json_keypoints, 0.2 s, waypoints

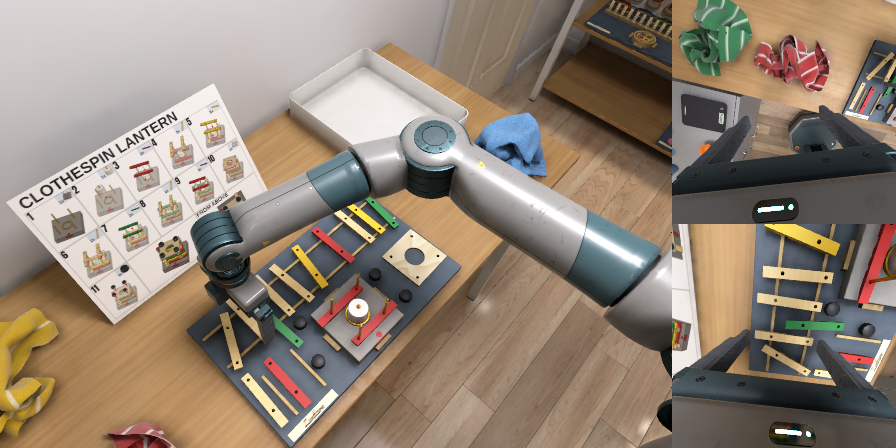R 716 -179 54, 0 0 -100, -92 38 0, 125. L 677 245 304, 0 0 -100, 0 -100 0, 128. Base. Camera 444 99 898, 18 -52 -83, -93 -37 3
{"right": {"points": [716.8, -178.8, 174.0, 783.3, -206.7, 53.8, 649.3, -151.4, 54.2]}, "left": {"points": [677.7, 245.0, 423.8, 677.6, 171.0, 303.8, 677.4, 319.0, 303.8]}, "base": [0.0, 0.0, 0.000]}

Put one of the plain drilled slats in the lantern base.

{"right": {"points": [715.6, -178.9, 165.0, 782.3, -206.7, 44.8, 648.3, -151.5, 45.1]}, "left": {"points": [677.7, 245.0, 423.8, 677.5, 170.9, 303.9, 677.4, 318.9, 303.8]}, "base": [0.1, 0.0, 0.000]}
